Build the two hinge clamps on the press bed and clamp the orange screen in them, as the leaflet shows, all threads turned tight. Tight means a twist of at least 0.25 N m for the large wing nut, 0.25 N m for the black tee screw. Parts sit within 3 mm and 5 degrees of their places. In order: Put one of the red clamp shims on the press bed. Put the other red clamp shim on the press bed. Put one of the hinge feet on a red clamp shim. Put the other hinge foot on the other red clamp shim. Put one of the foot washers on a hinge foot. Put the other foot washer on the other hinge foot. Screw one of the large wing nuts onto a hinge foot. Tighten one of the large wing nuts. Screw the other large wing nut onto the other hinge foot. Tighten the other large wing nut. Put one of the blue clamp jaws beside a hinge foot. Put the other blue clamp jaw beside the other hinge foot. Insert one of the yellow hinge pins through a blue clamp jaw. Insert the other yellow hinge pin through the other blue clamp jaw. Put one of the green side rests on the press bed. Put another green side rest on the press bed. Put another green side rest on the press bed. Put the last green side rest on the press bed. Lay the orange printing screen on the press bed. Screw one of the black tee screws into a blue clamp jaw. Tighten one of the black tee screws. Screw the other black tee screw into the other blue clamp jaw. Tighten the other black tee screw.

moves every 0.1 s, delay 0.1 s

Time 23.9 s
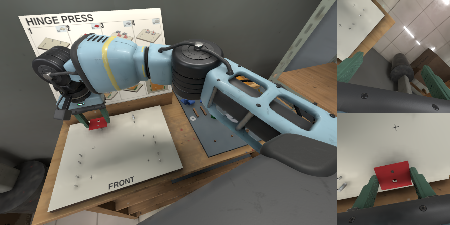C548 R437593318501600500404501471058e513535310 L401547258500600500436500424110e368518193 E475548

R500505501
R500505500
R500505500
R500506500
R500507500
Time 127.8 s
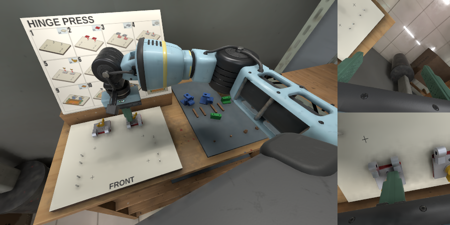C548 R462596326501600500404501471000e539543323 L401549259500600500436500424110e368519193 E475548

R493501518
R500500520
R507500518
R514500513
R519500507
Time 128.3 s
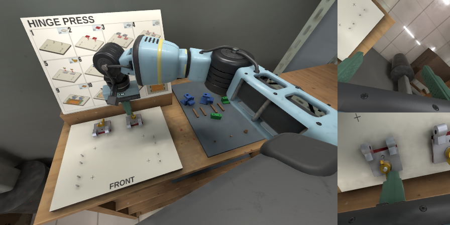C548 R462596334501600499404500471000e536543322 L401549259500600500436500424110e368519193 E475548

R521500502
R521501496e520496505
R513501487
R507500483
R503500486
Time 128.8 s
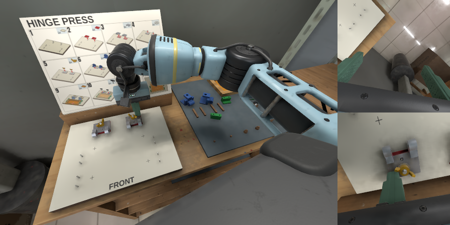C548 R470596331500600500404500471000e545542325 L401548258500600500436500424110e368519193 E475548

hold
hold
hold
R500494500500492500500
R498490500500484500525
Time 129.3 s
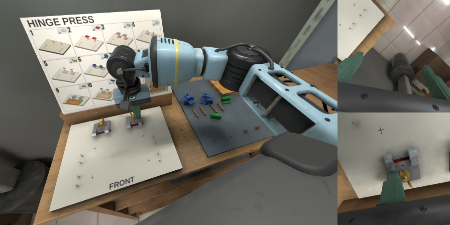C548 R470596329501600500405501470000e546542325 L401548259500600500436500424110e368519193 E475548

R489492502500482500500
R482498503500482500500
R485500502500486500500
R494502501500491500500
R500509500500489500500
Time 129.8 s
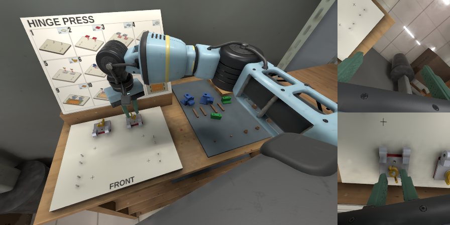C548 R465593330501600500418501443025e541541324 L401549259500600500436500424110e368519193 E475548

R501516500500485500500
R500512500500490500500
R500504500
R500500500
R500500500500500500500
hold
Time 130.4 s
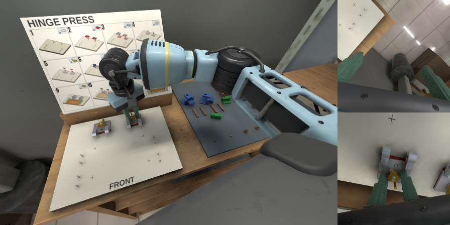C548 R465598330501600500427500432025e541543324 L401548259500600500436500424110e368519193 E475548

R500500500500500500475
hold
hold
hold
R500500500500503500500
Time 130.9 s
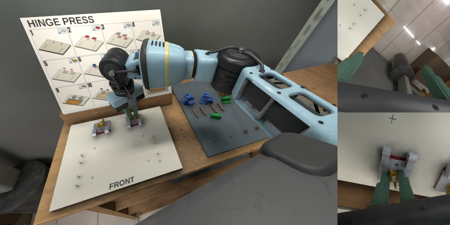C548 R465598330501600500427501432017e541543324 L401548259500600500436500424110e368519193 E475548

R500500500500522500500
R499500500500543500500
R499500500500553500500
R499500500500555500500
R499500500500555500500
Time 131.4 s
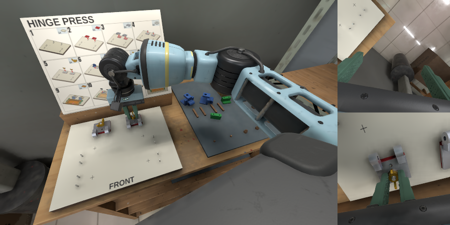C548 R465598330501600499401501487017e540543324 L401548259500600500436500424110e368519193 E475548

R500500500500554500500
R500500500500545500500
R500500500500534500500e500497500
R500500501501530500500
R500500501501528500500
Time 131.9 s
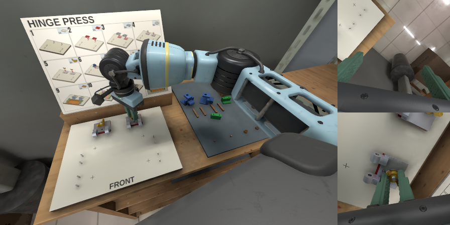C548 R465598330501600499422501563016e541544324 L401549259500600500436500424110e368519193 E475548

R500500501500518500500
hold
hold
R500500500500502500510
R500500500500502500508
